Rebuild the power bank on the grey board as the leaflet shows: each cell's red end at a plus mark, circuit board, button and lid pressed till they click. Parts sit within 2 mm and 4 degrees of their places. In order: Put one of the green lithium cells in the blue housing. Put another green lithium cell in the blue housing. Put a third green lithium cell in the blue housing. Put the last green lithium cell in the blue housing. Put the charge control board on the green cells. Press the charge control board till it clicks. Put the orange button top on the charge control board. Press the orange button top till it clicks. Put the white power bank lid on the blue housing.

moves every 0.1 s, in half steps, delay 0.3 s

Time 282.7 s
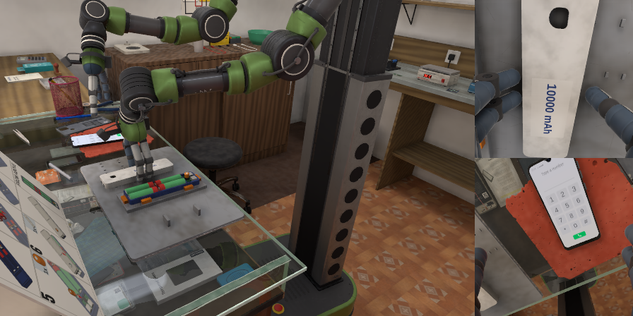C528 R406583493498600498482502598126t500425646i512574647m488574647e483533550 L443610447503600497441504581060t500539646i512461647m488462647e534536460

Lt500495500i500505500m500505500
Lt500499500i500501500m500501500
L503498501t500491498i500507499m500507499
Lt500483495i500513497m500514497
Lt500477493i500518496m500518496
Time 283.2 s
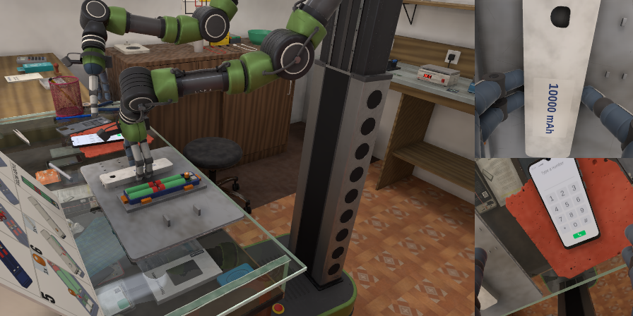C528 R406583493498600498482502598126t500425646i512574647m488574647e482533550 L443610447503600497441504581050t500533646i512466647m488466647e533536460

Lt500479494
Lt500479494i500519495m500520495
L503492501
L503480501
L504460500500502504500
L506436499499506510500
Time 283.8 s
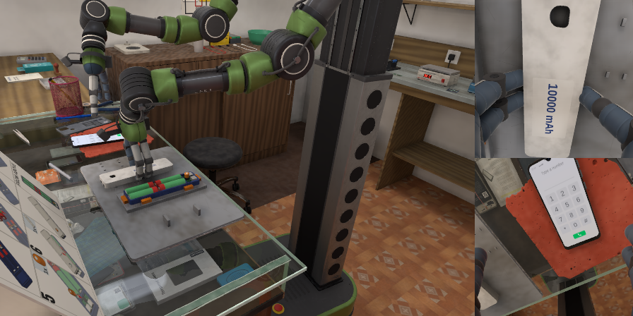C528 R406583493498600498482502598126t500425646i512574647m488574647e482533550 L443610447503600497441504581047t500531645i512467647m488467647e534536460

L513420494493520528500
L521418489485538549500
L530428484475556567500
L535444481463570574500
L536460478452582567500
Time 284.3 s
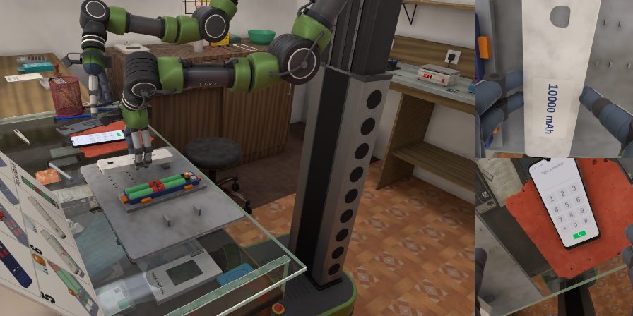C528 R406583493498600498482502598126t500425646i512574647m488574647e482533550 L444599446494600495446501584047t500531645i512467647m488467647e538539461

L531472478442592550500
L527480479434598526500
L522486482430600505500
L520490483425600489500
L520490483425598481500
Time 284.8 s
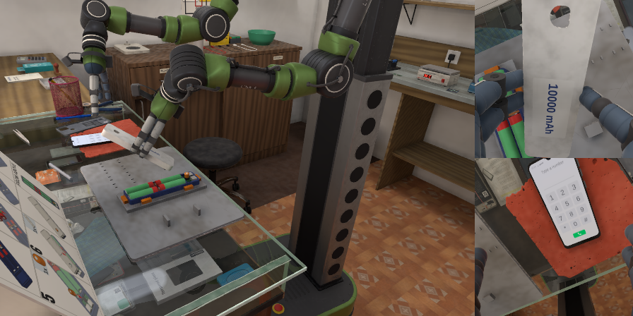C528 R407583493498600498482502598126t500425646i512574647m488574647e482533550 L449589442446583485495515599047t500531645i512467647m488467647e559547466

L521490485423598477500
L523490484423598474500
L523490484423598474500
L522492482423598474500
L520494483424598472500
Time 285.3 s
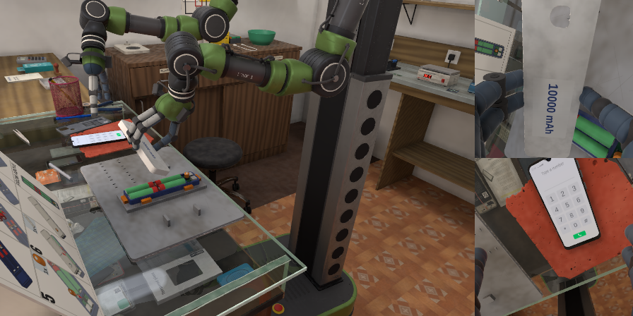C528 R406583493498600498482502598126t500425646i512574647m488574647e482533550 L453587438440578483558557559047t500531645i512467647m488467647e557547466

L521494480428600467500
L521498480439598455500
L521502477456596440500
L522510475476590426500
L519518474493582415500
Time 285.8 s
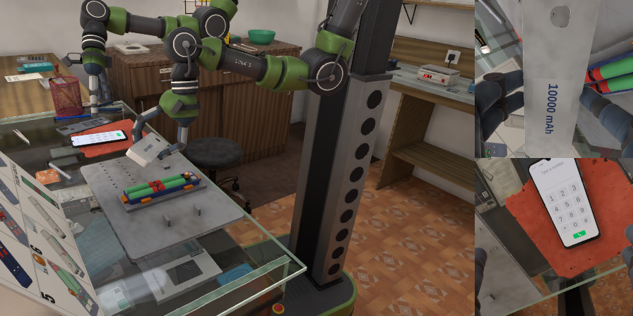C528 R406583493498600498482502598126t500425646i512574647m488574647e482533550 L457586434444581483582552475047t500531645i512467647m488467647e557547469

L518534475504568418500
L514550480509552431500
L513558487508534453500
L510552494506518475500
L509538499
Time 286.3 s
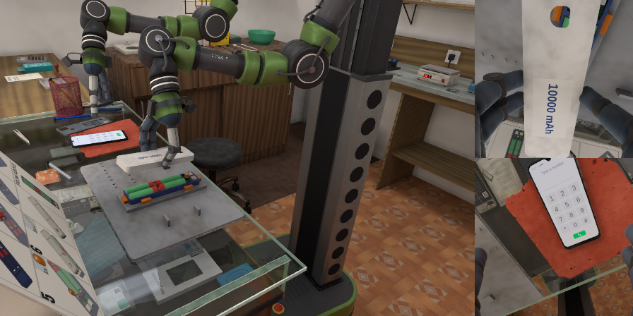C528 R406583493498600498482502598126t500425646i512574647m488574647e482533550 L461591429485599496565507425047t500531645i512467647m488467647e544542466

L506520501
hold
hold
hold
hold
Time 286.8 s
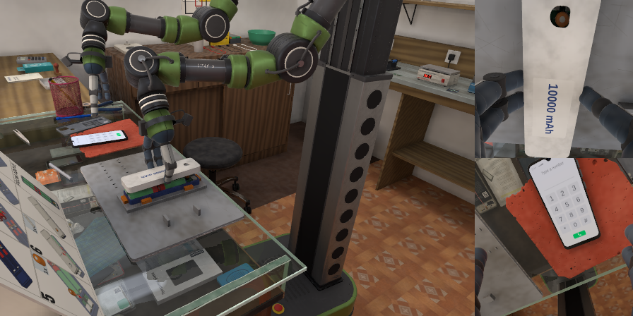C528 R406583493498600498482502598126t500425646i512574647m488574647e483533550 L463600428500600500557500418047t500531645i512467647m488467647e537539464

L502506499499502503500
L502514496
L505518497
L503518498
L502514499
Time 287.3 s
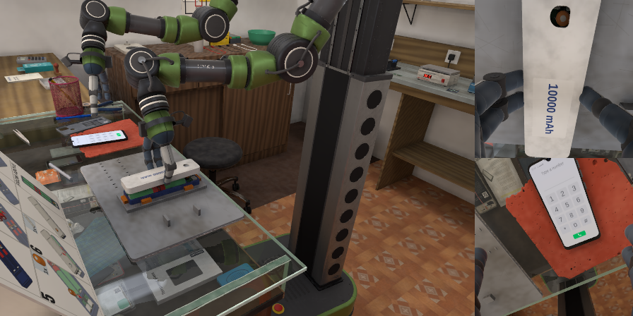C528 R406583493498600498482502598126t500425646i512574647m488574647e482533550 L463600428500600500557500418047t500531645i512467647m488467647e537539464

L502512499
L502510499
L503510501
L503510501
L504512502
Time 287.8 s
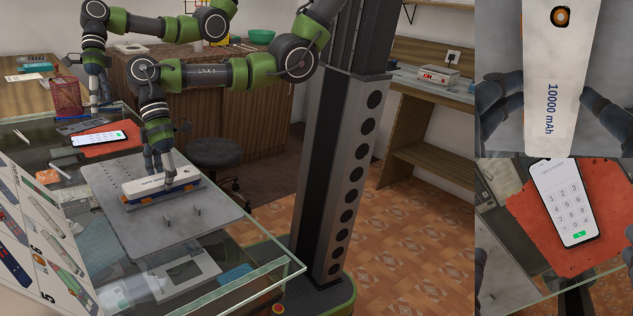C528 R406583493498600498482502598126t500425646i512574647m488574647e482533550 L463604427499600500556500417047t500531645i512467647m488467647e537539464

L503514501
L503516501
L503516501
hold
L503514501
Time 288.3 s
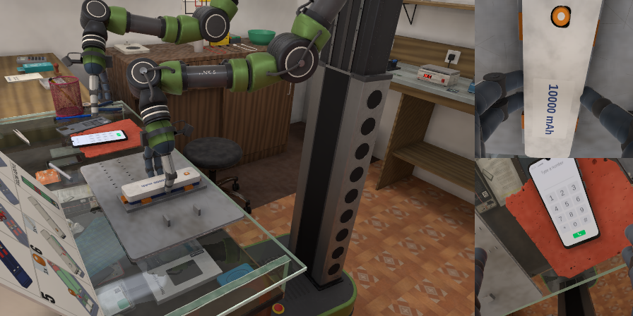C528 R407583494498600498482502598126t500425646i512574647m488574647e482533550 L463606427499600499556500417047t500531645i512468646m488468646e537538464

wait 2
L503506501t500489498i500509499m500509499
L503500501t500499500i500500501m500500501
L503498501t500501500i500499500m500499500
L503496501t500502500i500497500m500497500
L503486501t500503500i500497500m500497500
L506472501499500503500t500508500i500492500m500492500
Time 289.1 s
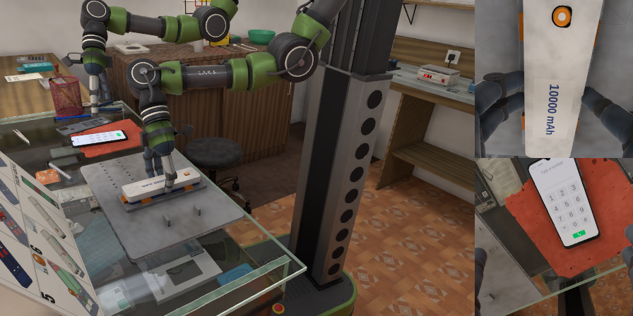C528 R406583493498600498482502598126t500425646i512574647m488574647e482533550 L463606428499600499556500417048t500533645i512467646m488468647e537538464

L513448506498500508500t500511500i500491500m500491500
L525430510494500518500t500508501
L544416518488500533500
L565414526480500548500t500501500
L577416530476500557500
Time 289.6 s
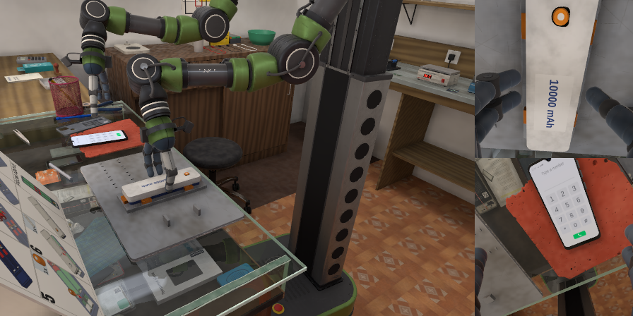C528 R406583493498600498482502598126t500425646i512574647m488574647e482533550 L463602428498600499556501417064t500541645i512460647m488460647e539540464

L580422531476500557500
L567436525480500548500
L548454517486500534500
L525474510492500521500
hold
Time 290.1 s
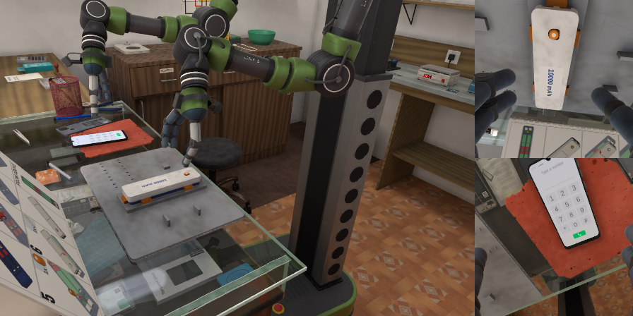C528 R406583493498600498482502598126t500425646i512574647m488574647e482533550 L474585432468594487555507417072t500545645i512456646m488456647e566549472

L504496502
hold
hold
hold
hold
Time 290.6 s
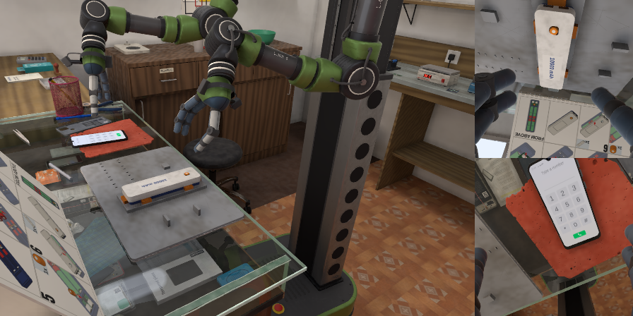C528 R406583493498600498482502598126t500425646i512574647m488574647e482533550 L479580434453586481554511416072t500545645i512456646m488456647e579550475

hold
hold
hold
hold
hold
